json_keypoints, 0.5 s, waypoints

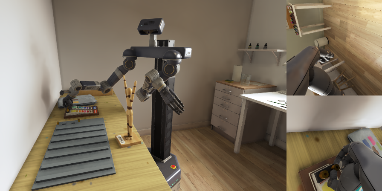R 541 -423 50, -1 1 -100, 18 -98 -1, 5, tips 17 34 106, 18 62 108, 7 45 63, -10 41 56, -22 42 51. L 200 342 185, -70 29 -65, -58 -76 29, 96, tips 15 12 123, 21 -106 124, 4 -106 125, -13 -107 122, -28 -104 102. Base. Camera 1057 882 533, -70 -66 -27, -69 72 1
{"right": {"points": [541.5, -423.4, 169.8, 538.7, -410.8, 49.9, 543.0, -434.9, 49.7], "thumb": [16.8, 33.5, 105.8], "index": [17.9, 61.5, 107.9], "middle": [6.6, 44.6, 63.0], "ring": [-9.7, 41.4, 56.2], "little": [-22.0, 41.8, 50.9]}, "left": {"points": [284.0, 306.9, 263.6, 166.0, 297.5, 202.3, 233.5, 385.7, 168.7], "thumb": [15.0, 12.0, 123.1], "index": [21.1, -105.7, 124.2], "middle": [4.0, -106.2, 125.3], "ring": [-12.5, -106.9, 121.5], "little": [-28.2, -104.4, 102.2]}, "base": [0.0, 0.0, 0.000]}

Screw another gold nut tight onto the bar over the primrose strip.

{"right": {"points": [540.7, -425.1, 169.2, 527.2, -419.6, 49.3, 553.1, -430.1, 49.2], "thumb": [17.0, 31.0, 106.7], "index": [18.1, 63.2, 107.7], "middle": [6.6, 44.1, 68.6], "ring": [-9.7, 40.4, 59.7], "little": [-21.5, 40.3, 53.4]}, "left": {"points": [283.3, 307.1, 263.7, 165.3, 297.5, 202.5, 232.7, 385.7, 168.7]}}
